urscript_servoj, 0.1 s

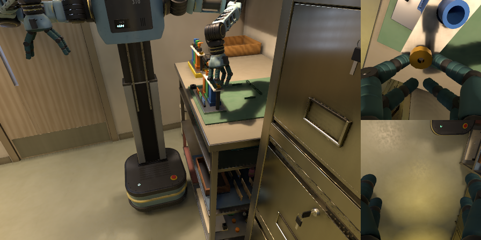R joints 101 94 -77 136 -73 107 134, 303 -328 1209, 0 0 -100, 0 100 0, 112, tips 19 -66 131, 19 66 131, -19 66 131, -19 -66 131. L joints 51 84 -69 127 -116 74 162, 393 342 1014, 18 9 -98, -43 90 0, 24, tips 19 20 131, 19 -20 131, -19 -11 129, -19 11 128. Torso joints 840. Base. Camera 1253 -18 1402, -84 16 -52, 22 97 -6
servoj([1.7566, 1.6473, -1.3486, 2.3803, -1.2774, 1.8591, 2.3454]) # right
rq_move(0) # right
set_thumb([0.019, -0.066, 0.131]) # right
set_index([0.019, 0.066, 0.131]) # right
set_middle([-0.019, 0.066, 0.131]) # right
set_ring([-0.019, -0.066, 0.131]) # right
servoj([0.8878, 1.4682, -1.2128, 2.2153, -2.0223, 1.2889, 2.8308]) # left
rq_move(200) # left
set_thumb([0.019, 0.020, 0.131]) # left
set_index([0.019, -0.020, 0.131]) # left
set_middle([-0.019, -0.011, 0.129]) # left
set_ring([-0.019, 0.011, 0.128]) # left
set_torso([0.840])
set_base([0.000, 0.000, 0.0000])

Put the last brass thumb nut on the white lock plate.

servoj([0.8841, 1.4664, -1.2148, 2.2125, -2.0270, 1.2846, 2.8319]) # left
rq_move(235) # left
set_thumb([0.019, 0.012, 0.129]) # left
set_index([0.019, -0.010, 0.128]) # left
set_middle([-0.019, -0.010, 0.128]) # left
set_ring([-0.019, 0.009, 0.128]) # left
